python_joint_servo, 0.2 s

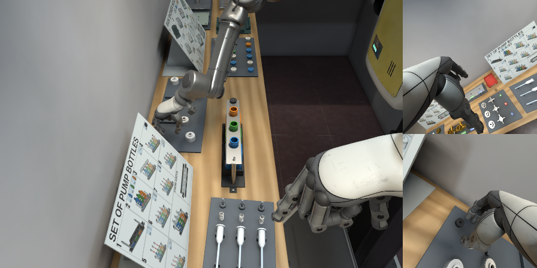R joints 76 31 -115 79 34 -43 109, 739 -101 914, -1 0 -100, 100 -5 -1, 37, tips 14 24 134, 26 78 136, 7 78 136, -11 43 72. L joints -12 83 54 127 91 -96 28, 415 538 1389, 0 0 -100, -100 0 0, 74, tips 9 10 133, 16 -112 134, 6 -47 80, -11 -44 72. Torso joints 902. Base. Camera 550 769 1760, 6 -71 -70, -100 -4 -4
right.servo_j([1.324, 0.542, -2.012, 1.376, 0.600, -0.751, 1.906])
right.gripper.move(0.037)
right.move_thumb(0.014, 0.024, 0.134)
right.move_index(0.026, 0.078, 0.136)
right.move_middle(0.007, 0.078, 0.136)
right.move_ring(-0.011, 0.043, 0.072)
left.servo_j([-0.214, 1.443, 0.946, 2.210, 1.593, -1.672, 0.495])
left.gripper.move(0.074)
left.move_thumb(0.009, 0.010, 0.133)
left.move_index(0.016, -0.112, 0.134)
left.move_middle(0.006, -0.047, 0.080)
left.move_ring(-0.011, -0.044, 0.072)
torso.move(0.902)
base.move(0.000, 0.000, 0.000)

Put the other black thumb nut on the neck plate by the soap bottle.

right.servo_j([1.306, 0.481, -2.022, 1.236, 0.628, -0.650, 1.839])
right.move_thumb(0.014, 0.023, 0.135)
right.move_middle(0.007, 0.077, 0.136)
right.move_ring(-0.011, 0.043, 0.071)
left.servo_j([-0.213, 1.444, 0.949, 2.209, 1.597, -1.674, 0.496])
left.move_index(0.017, -0.113, 0.135)
left.move_middle(0.006, -0.047, 0.081)
torso.move(0.901)
